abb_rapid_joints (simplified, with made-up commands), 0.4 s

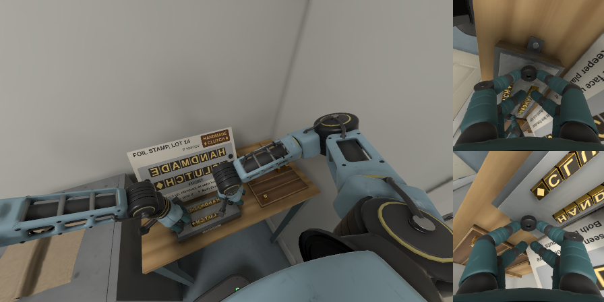R joints 83 52 -109 129 57 -85 41, 376 -201 906, 19 -21 -96, 74 67 0, 21, tips 19 -19 131, 19 19 131, -19 10 128, -19 -9 128. L joints 99 22 -122 111 -97 44 102, 388 -4 905, 6 -28 -96, 98 22 0, 21, tips 19 19 131, 19 -18 131, -19 -11 129, -19 11 128. Torso joints 756. Base. Head -28 45. Camera 125 -40 1459, 62 -34 -71, -48 -88 0
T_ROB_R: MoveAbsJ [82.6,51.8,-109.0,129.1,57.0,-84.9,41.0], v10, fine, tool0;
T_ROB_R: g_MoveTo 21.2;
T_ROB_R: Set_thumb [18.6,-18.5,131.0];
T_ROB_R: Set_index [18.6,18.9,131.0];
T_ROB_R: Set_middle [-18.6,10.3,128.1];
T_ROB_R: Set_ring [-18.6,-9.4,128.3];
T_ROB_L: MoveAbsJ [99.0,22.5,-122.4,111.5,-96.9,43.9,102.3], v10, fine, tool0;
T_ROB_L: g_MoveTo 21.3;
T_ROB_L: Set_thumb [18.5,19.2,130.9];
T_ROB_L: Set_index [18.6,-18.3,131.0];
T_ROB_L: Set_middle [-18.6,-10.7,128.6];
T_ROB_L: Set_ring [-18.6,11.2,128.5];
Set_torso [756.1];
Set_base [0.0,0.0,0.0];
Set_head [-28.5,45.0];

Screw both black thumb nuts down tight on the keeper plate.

T_ROB_R: MoveAbsJ [76.7,47.1,-99.6,118.0,73.7,-94.5,93.2], v150, fine, tool0;
T_ROB_R: g_MoveTo 6.4;
T_ROB_R: Set_thumb [18.6,-15.5,130.0];
T_ROB_R: Set_index [18.6,14.0,130.1];
T_ROB_R: Set_middle [-18.6,14.3,129.1];
T_ROB_R: Set_ring [-18.6,-13.4,129.3];
T_ROB_L: MoveAbsJ [92.3,20.6,-115.1,99.1,-74.4,58.6,20.6], v150, fine, tool0;
T_ROB_L: g_MoveTo 6.0;
T_ROB_L: Set_thumb [18.4,13.8,129.6];
T_ROB_L: Set_index [18.6,-11.1,128.9];
T_ROB_L: Set_middle [-18.6,-11.1,128.6];
T_ROB_L: Set_ring [-18.6,11.7,128.8];
